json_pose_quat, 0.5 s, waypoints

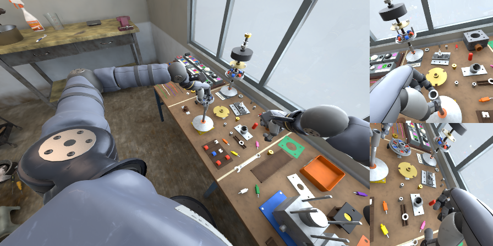R 521 -49 974, 0 0 -100, 91 42 0, 25, tips 16 19 106, 16 75 108, 6 43 74, -10 40 66, -22 39 59. L 541 220 963, -4 -38 -92, -99 11 0, 6, tips 16 -33 124, 16 -63 125, 6 -45 63, -10 -43 56, -22 -42 50. Base. Head 35 52. Camera 112 44 1385, 50 36 -79, 58 -81 0
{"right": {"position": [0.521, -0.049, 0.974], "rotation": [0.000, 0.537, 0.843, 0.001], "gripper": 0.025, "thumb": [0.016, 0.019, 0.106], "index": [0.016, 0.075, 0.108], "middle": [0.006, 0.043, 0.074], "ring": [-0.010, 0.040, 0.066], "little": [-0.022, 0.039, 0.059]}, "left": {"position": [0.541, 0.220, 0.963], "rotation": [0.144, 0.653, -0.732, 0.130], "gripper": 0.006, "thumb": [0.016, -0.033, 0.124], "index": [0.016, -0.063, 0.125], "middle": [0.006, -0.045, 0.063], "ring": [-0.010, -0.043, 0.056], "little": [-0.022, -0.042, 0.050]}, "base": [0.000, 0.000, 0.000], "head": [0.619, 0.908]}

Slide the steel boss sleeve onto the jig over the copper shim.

{"right": {"position": [0.521, -0.049, 0.975], "thumb": [0.016, 0.018, 0.106], "index": [0.017, 0.075, 0.107]}, "left": {"position": [0.539, 0.221, 0.917], "rotation": [0.132, 0.651, -0.734, 0.140], "gripper": 0.000, "thumb": [0.019, -0.050, 0.117], "index": [0.019, -0.046, 0.119], "little": [-0.022, -0.041, 0.051]}}
